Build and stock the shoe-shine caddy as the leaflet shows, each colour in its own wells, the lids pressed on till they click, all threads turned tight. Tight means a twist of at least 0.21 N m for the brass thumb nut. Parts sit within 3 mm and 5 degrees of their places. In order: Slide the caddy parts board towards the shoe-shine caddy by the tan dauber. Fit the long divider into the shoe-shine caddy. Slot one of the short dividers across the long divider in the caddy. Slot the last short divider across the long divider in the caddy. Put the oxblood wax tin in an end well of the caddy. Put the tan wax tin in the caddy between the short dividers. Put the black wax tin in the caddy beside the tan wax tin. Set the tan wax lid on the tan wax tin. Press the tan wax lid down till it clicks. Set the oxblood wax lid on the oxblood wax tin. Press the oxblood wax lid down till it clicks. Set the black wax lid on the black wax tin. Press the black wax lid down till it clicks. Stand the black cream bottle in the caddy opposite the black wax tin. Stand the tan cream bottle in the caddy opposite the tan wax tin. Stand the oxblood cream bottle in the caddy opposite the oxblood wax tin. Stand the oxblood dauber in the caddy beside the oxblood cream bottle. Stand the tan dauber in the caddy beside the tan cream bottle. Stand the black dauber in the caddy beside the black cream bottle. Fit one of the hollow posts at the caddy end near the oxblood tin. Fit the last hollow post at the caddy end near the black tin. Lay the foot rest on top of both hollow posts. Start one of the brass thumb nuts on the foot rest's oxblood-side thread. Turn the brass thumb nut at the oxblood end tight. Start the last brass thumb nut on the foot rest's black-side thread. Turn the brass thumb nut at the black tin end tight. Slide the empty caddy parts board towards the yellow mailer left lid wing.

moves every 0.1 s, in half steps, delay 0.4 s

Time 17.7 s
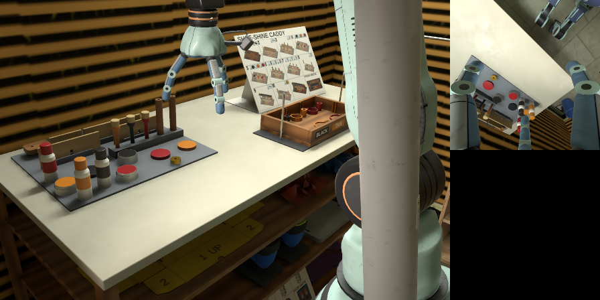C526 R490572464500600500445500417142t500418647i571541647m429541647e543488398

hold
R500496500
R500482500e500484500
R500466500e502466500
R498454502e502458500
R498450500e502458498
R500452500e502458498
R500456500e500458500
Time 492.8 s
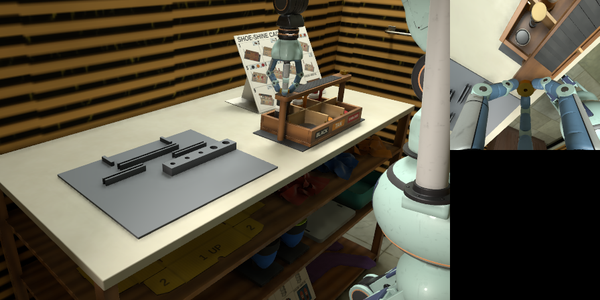C526 R547593550501600498585498447027t500479645i519511646m482511646e587476496

R500500500498390502500m499500500
R500500500498390502500t500499500
R500500500500390502500
R500500500500390502500
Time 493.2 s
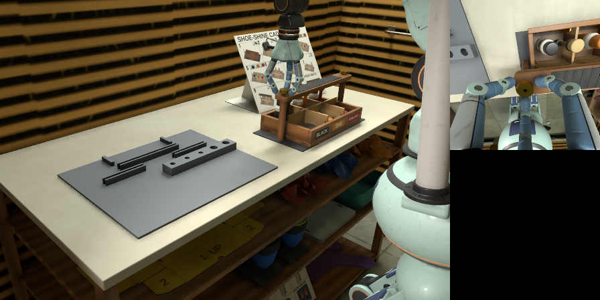C526 R547593550501600499597499526039t500472646i524514646m477514646e587476495

R500500500500390502500
R500500500500390502500
R500500500498388500500
R500500500498388500500
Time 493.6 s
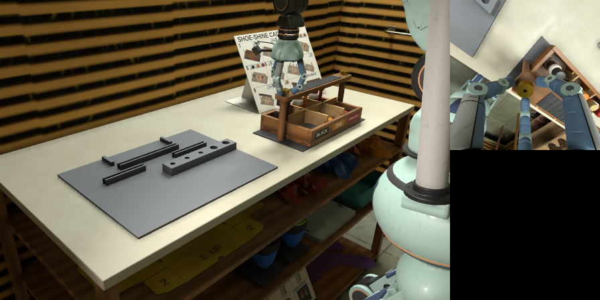C526 R547593550501600498555501584041t500472646i525514646m476514646e587476496

R500500500500390502500
R500500500500390502500
R500500500500390502500
R500500500500392502500
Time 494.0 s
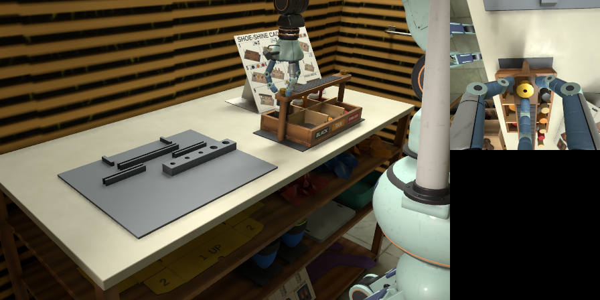C526 R547593550501600499465502594041t500471646i525514646m476514646e587476496

R500500500500390502500
R500500500500388500500
R500500500500390500500
R500500500498390502500
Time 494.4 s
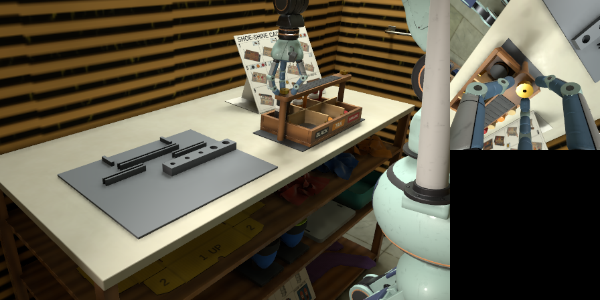C526 R547593550501600499407501537041t500471646i525514646m476514646e587476495

R500500500498392502500
R500500500500390502500t500503500i497499500m502498500
R500500500500390502500t500505499i493497498m507496498
R500500500500390502500t500504500i497498500m503498500
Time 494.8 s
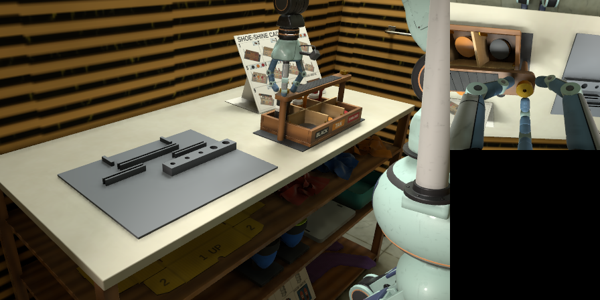C526 R547593550501600499410501456041t500471646i525514646m476514646e587476495

R500500500500390502500t500504501i497498501m503498501
R500500500500396502500t500503501i498499501m502499501
R500500500500436500500t500504500i497498500m503498500
R500500500500478500500t500506500i496498500m505497500
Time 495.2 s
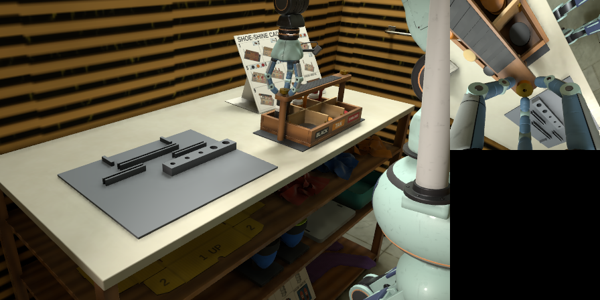C526 R547593550501600498462499408039t500473646i524514646m476514646e587476496

Ri496498500
Rt500502499i498499499m502499499
R500500500500500500500t500510495i487492493m513493493
Rt500519490i477487486m523487485
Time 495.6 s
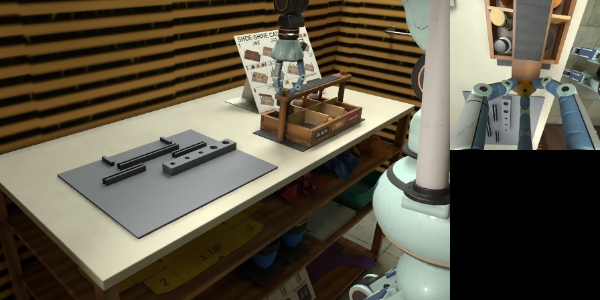C526 R547593550501600498539498408028t500478647i519511646m481511647e587476496

R500500500500508500500t500523487i472484481m528484480
R500500500500544500500m527484481
R500500500500582498500i474484482m525483482
R500498500500598498500
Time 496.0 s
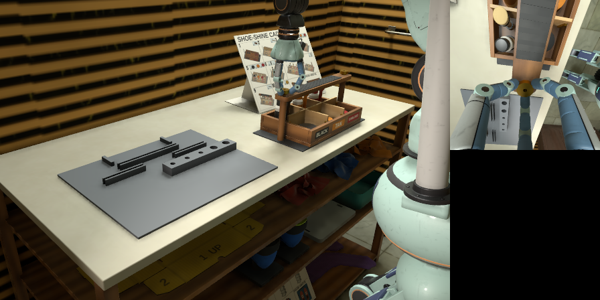C526 R547593550501600498540498408025t500480647i518511646m483510647e587476496

R500498500502602498500
R500498500502602498500
R500498498500604498500
R500498498500604498500
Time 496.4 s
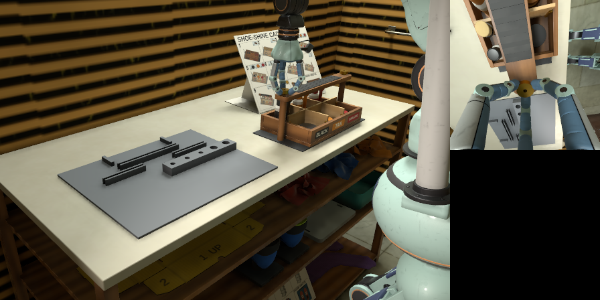C526 R547593550501600498499498400022t500481646i517510646m485510646e587476496

R500500500500604498500
R500498500500602500500
R500498498500604500500
R500500498500604498500
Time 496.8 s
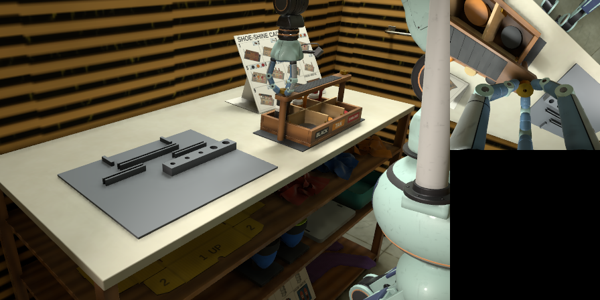C526 R547593550501600499429500429022t500481646i516510646m484510646e587476496

R500498498500602498500
R500498498500602498500
R500500498500602498500
R498500498500602498500
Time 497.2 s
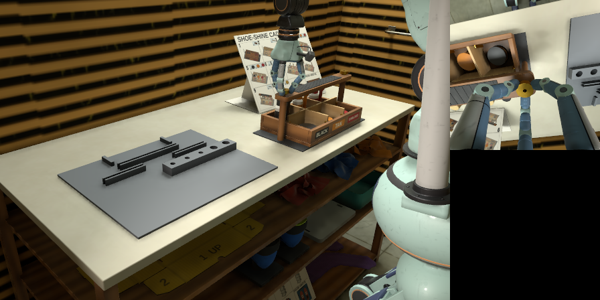C526 R547593550501600499400501499022t500481646i516510646m484510646e587476496

R498498498500604498500i475483482m525483482
R500498498500602498500
R500500498500604500500
R498500498500604500500
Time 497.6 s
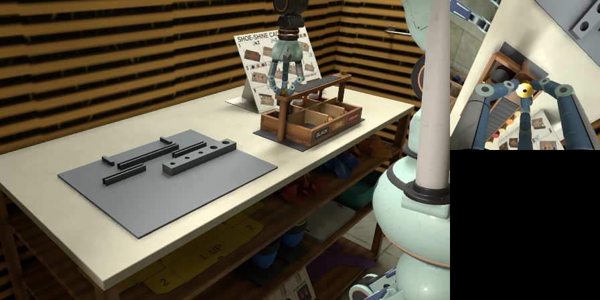C526 R547593550501600499428502569022t500481646i516510645m484510646e587476496

R498498498500604498500
R498498498500602498500
R498500498500602498500
R498500500500604498500
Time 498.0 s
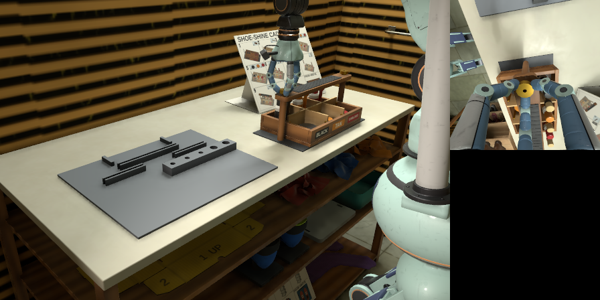C526 R547594550501600498497502600022t500481646i516510645m484510646e587476496

R498498500500602498500
R498498500500604498500
R498500500502604498500i476482483m524482483
R498500500502602498500
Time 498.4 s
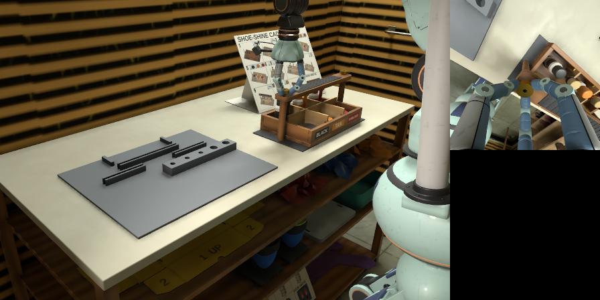C526 R547594550501600498568500573022t500481646i516510645m484510646e587476496

R498500500500604500500
R498500500500602500500
R498500500500596498500
R498500500500560498500
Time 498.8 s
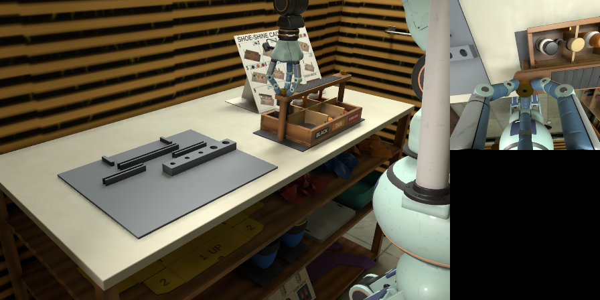C526 R547594550501600498600499504022t500481646i516510645m484510646e587476496

R498500500500520500500
hold
hold
Rt500512495i486491493m513490493
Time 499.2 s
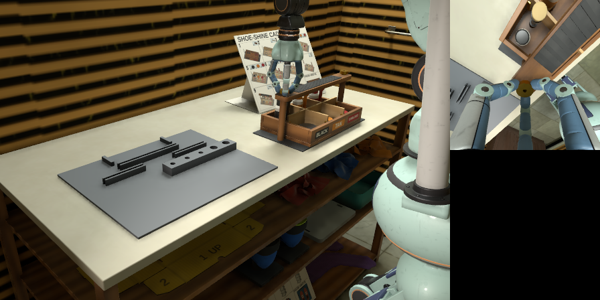C526 R547594550501600498578498437022t500481646i517510646m484510646e587476496

R500498502t500501500i499500500m501500500
Rt500498500i502501500m498501500
R500500500t500496500i503502500m497502500
Rm498501499
hold
Rt500499500i501500500m498500500
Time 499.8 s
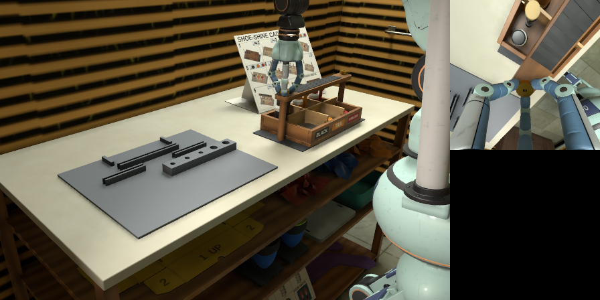C526 R547593550501600498576498435023t500480646i517510646m484510646e587476496

Rt500499500i501500500m498500501
R500500500500476500500t500496500i504502500m495502501
R500500500500432500500t500496500
R500500500500400502500m496502500
R500500500500390502500t500498500
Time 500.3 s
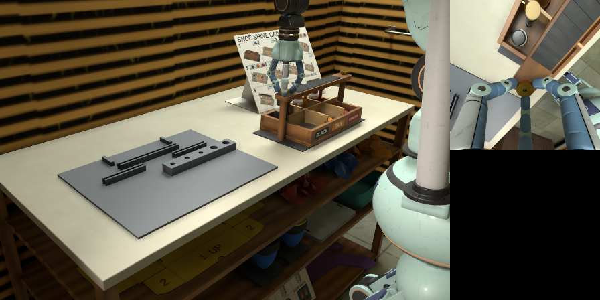C526 R547593550501600498576498435030t500476647i520512646m481512646e587476496

R500500500500390502500
R500500500500390502500
R500500500500392502500
R500500500500390502500
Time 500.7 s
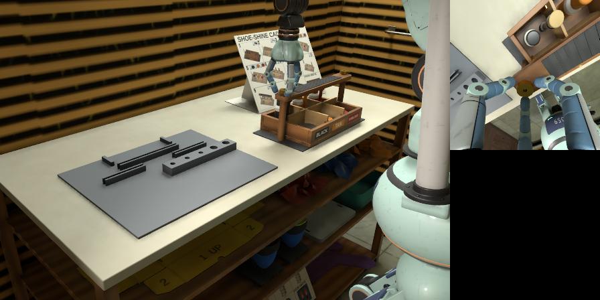C526 R547593550501600498596499473039t500472647i524514646m476514647e587476496

R500500500500390502500
R500500500500392502500
R500500500500390502500
R500500500500390500500
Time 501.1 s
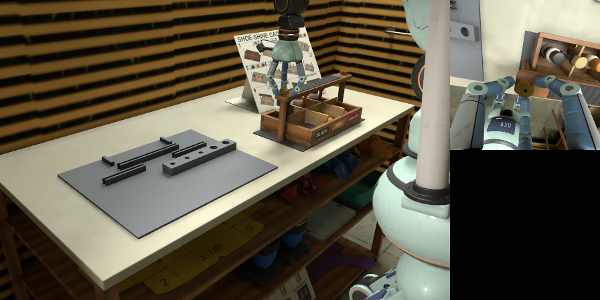C526 R547593550501600498585500553041t500471647i524514646m475514646e587476496

R500500500500390500500
R500500500498390502500
R500500500498390502500
R500500502500392502500
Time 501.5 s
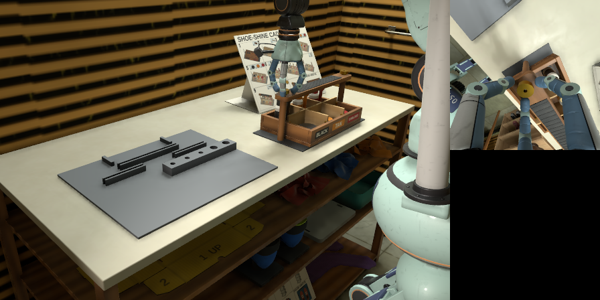C526 R547593550501600498528501596041t500471647i524514646m475514646e587476496

R500500500500392502500
R500500500500390502500
R500500500500390502500
R500500500500392502500
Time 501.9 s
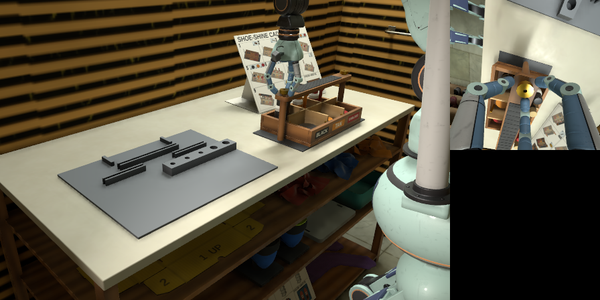C526 R547593550501600498438502579041t500471647i524514646m475514646e587476496

R500500500500390500500
R500500500500392500500
R500500500500390502500
R500500500500392502500
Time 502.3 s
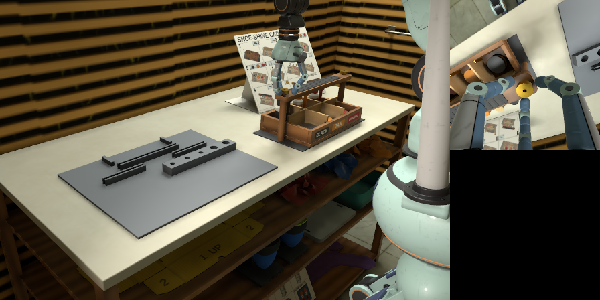C526 R547593550501600498402501518041t500471647i524514646m475514646e587476496

R500500500500390502500t500502499i497499499m503498499
R500500500500390502500t500509497i489494496m511494496
R500500500500390502500t500504500i497498500m504498500
R500500500500392502500t500503501i499499501m502499501
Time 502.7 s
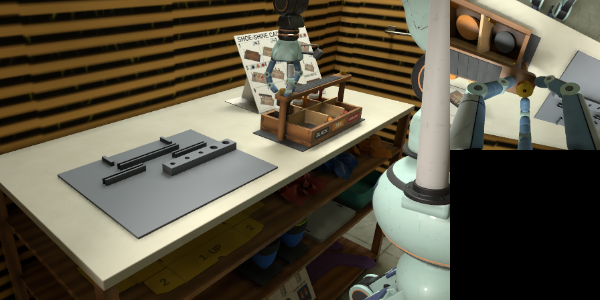C526 R547593550501600498427500432041t500471647i524514646m475514646e587476496

R500500500500416502500t500501502i504502502m496502502
R500500500500458500500t500503501
Rt500505500
Rt500501500i500500501m501500500
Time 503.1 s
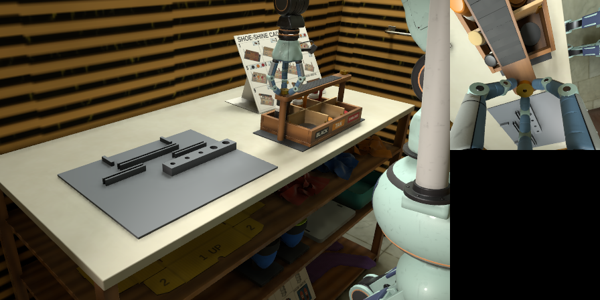C526 R547593550501600498502498400028t500477645i518511644m481511645e587476496

Rt500508496i490494496m510494496
Rt500516492i480488490m521488490
Rt500523487i473484482m527484482
R500500498500524500500i476486484m524486485
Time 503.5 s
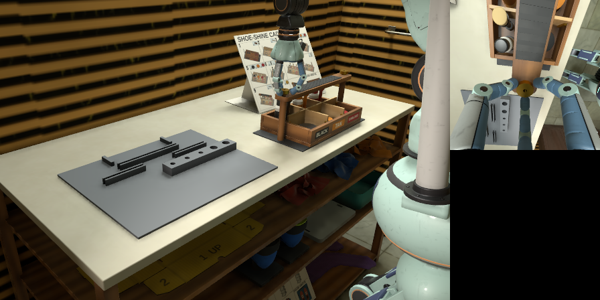C526 R547593550501600498539498408032t500478647i521513646m478513646e587476496

R500498498500568500500
R500498498500600498500i476488485m522486486
R500498498500610498500i475489485
R500498498500612498500
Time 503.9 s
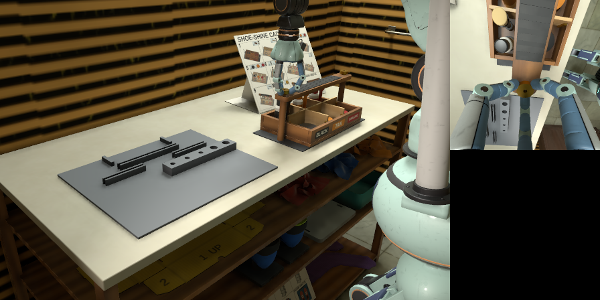C526 R547594550501600498539498408023t500481646i517509645m483510645e587476496

R500498498500612498500
R498498500500612498500
R498498500500612498500
R498498500500610498500
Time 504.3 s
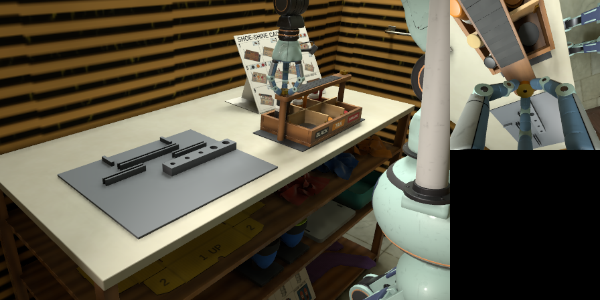C526 R547594550501600498487499401022t500481645i518508645m484510644e587476496

R498498500500610498500
R498498500500610498500m522485485
R500498500500610498500
R500498500500608498500
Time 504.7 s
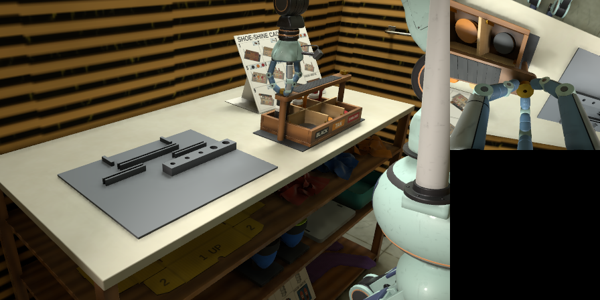C526 R547594550501600498412500453022t500481645i517509645m484510644e587476496

R500498500500610498500
R500498500500608498500
R500498500500608498500
R500498500500610498500
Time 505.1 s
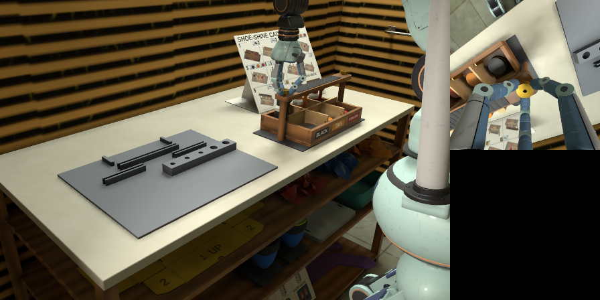C526 R547594550501600498406502533022t500481645i517509645m484510644e587476496

R500498500502610498500
R500498500502612498500
R500498500500610500500i476490485m521484485
R500498500500608500500
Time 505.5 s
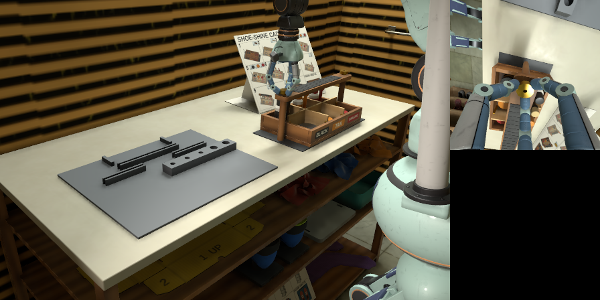C526 R547594550501600498452502588022t500481645i517509645m484510644e587476496

R500498500500612498500
R500498500500612498500
R500498498500610498500
R500498498500610498500
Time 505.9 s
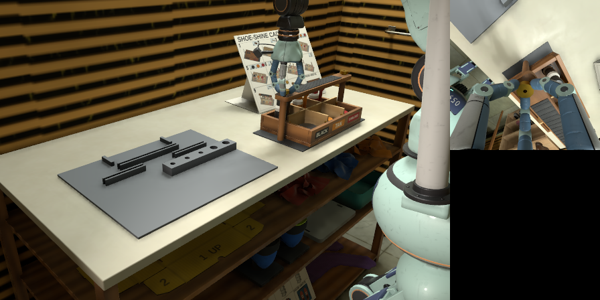C526 R547594550501600498542501591022t500481645i517509644m484510644e587476496

R500498498500610498500
R500498498500610498500
R500498498500610498500
R500498498500586498500
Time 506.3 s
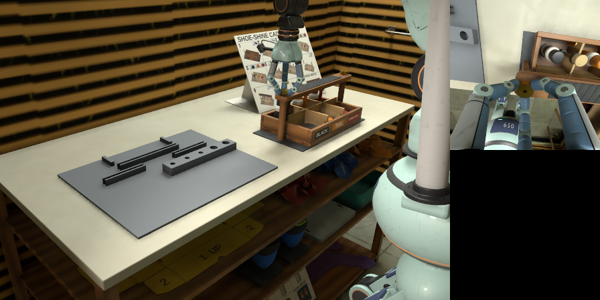C526 R547594550501600498595500530022t500481645i517509644m483509644e587476496

R500498498500540500500
hold
hold
Rt500516492i482491490m517488489
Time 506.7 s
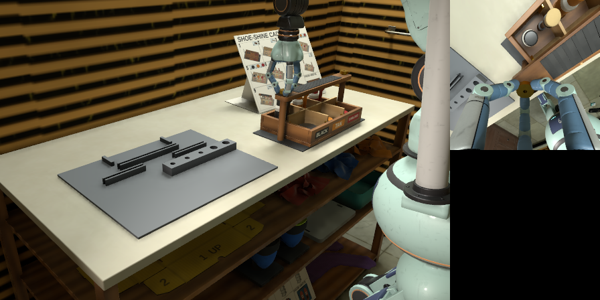C526 R547594550501600498586498449022t500481645i517509644m483509644e587476496

Rt500506498i494497497m506496497
Rt500499500i501500500m499500500
Rt500498500i502501500m498501500
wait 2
R500500498500492500500t500497499i502502500m497502500
R500500498500454500500m498501500
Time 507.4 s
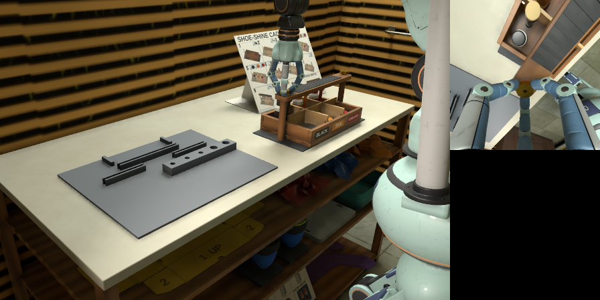C526 R547594550501600498575498434024t500480646i517510645m483510645e587476496

R500500500500412500500t500497499
R500500500500394502500t500497500i501501500m499501500
R500500500500392502500t500497501i502501501m498502501
R500500500500392502500i503502501m497502501
R500500500500390502500
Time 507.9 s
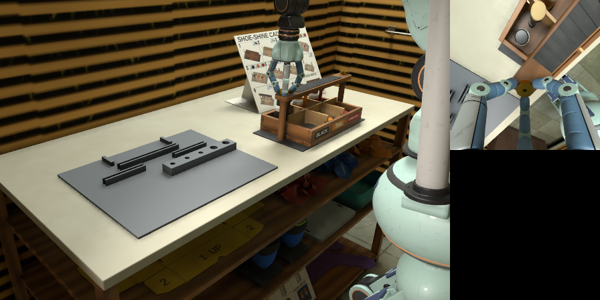C526 R547594550501600498585498447031t500476645i520512645m479511645e587476496

R500500500500390502500t500499501i502501501m498501501
R500500502500390502500
R500500500500390502500
R500500500500392502500
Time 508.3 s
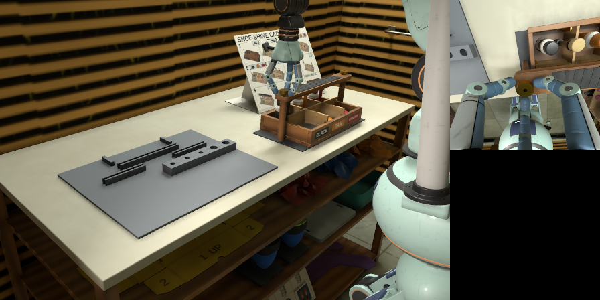C526 R547594550501600498597499525037t500473646i522513646m478513645e587476496

R500500500498392502500
R500500500498390502500
R500500500500390502500
R500500500500390502500
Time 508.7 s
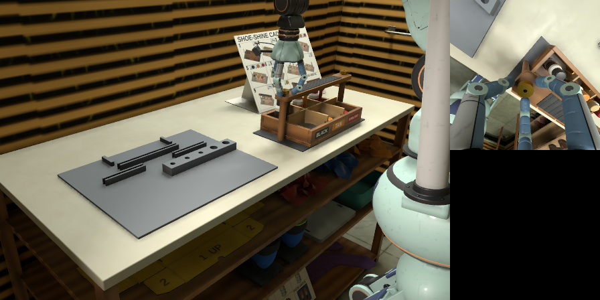C526 R547594550501600499546501589040t500472647i524514646m476514646e587476496

R500500500500390502500
R500500500500390502500
R500500500500390502500
R500500500500390502500
